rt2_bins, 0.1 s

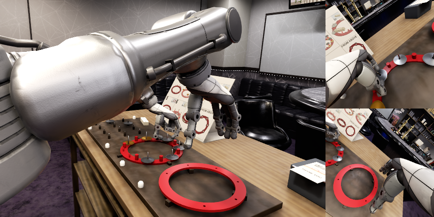R 602 -385 191, 0 0 -100, 98 17 0, 104, tips 9 -10 133, 25 112 135, 7 113 135, -11 113 131. L 709 -3 34, -2 -13 -99, -98 18 0, 19, tips 16 -26 122, 17 -75 123, 7 -48 71, -11 -46 63. Camera 283 -794 376, 44 87 -24, 89 -45 3

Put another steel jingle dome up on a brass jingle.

0 128 128 128 128 128 128 0 128 128 128 128 128 128 128 128 128 128 128 128 128 128 128 128 128 128 207 128 131 128 128 125 128 128 128 131 128 128 130
